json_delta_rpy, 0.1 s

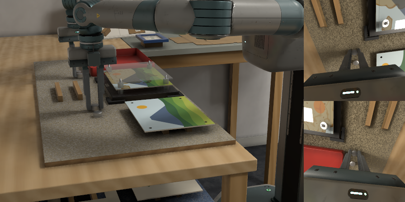R 722 -176 31, 0 0 -100, 100 1 0, 24. L 721 193 30, 0 1 -100, -100 0 0, 24. Base. Camera 882 1459 452, -24 -92 -31, -97 26 -1

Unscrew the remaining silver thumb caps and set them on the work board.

{"right": {"position": {"x": 0.8, "y": -0.3, "z": 0.0}, "grip": 0.29}, "left": {"position": {"x": -0.2, "y": 0.1, "z": -1.1}, "rotation": {"roll": -0.4, "pitch": -0.3, "yaw": 0.0}, "grip": 0.29}}
